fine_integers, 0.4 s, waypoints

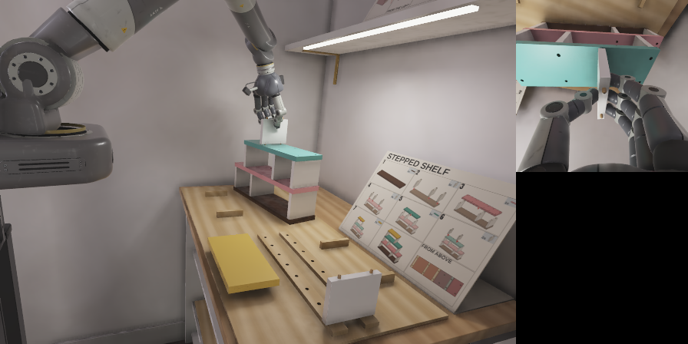R 728 255 323, 32 8 -95, -6 100 6, 8, tips 0 -16 175, 30 14 178, 0 15 178, -30 15 178. Base. Camera 122 -715 419, 48 84 -25, 88 -48 6
72784,25491,32321,-770,28154,1010,757,0,-1603,17510,3034,1447,17788,0,1484,17780,-3034,1534,17761,0,0,0

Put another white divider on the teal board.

72781,25509,31732,-770,28153,1023,0,0,-202,16908,3034,650,17488,0,681,17476,-3034,724,17450,-10,-2,2
